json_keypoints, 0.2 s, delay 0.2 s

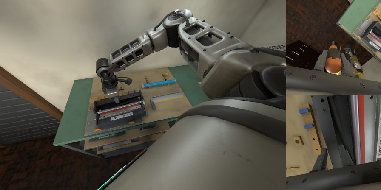R 445 -127 70, 5 -4 -100, -93 36 -6, 33. L 336 250 370, 0 0 -100, 1 -100 0, 33. Base. Head -38 51. Camera 100 -46 500, 50 -38 -78, -61 -79 0
{"right": {"points": [439.2, -122.2, 189.7, 469.8, -136.7, 71.6, 420.3, -117.3, 68.4]}, "left": {"points": [336.8, 249.2, 490.2, 336.5, 223.1, 370.2, 336.3, 276.0, 370.3]}, "base": [0.0, 0.0, 0.000], "head": [-0.656, 0.894]}

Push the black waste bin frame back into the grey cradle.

{"right": {"points": [440.0, -122.9, 180.1, 470.7, -137.4, 62.0, 421.2, -118.0, 58.8]}, "left": {"points": [336.8, 249.1, 490.5, 336.4, 239.3, 370.5, 336.3, 259.6, 370.5]}}
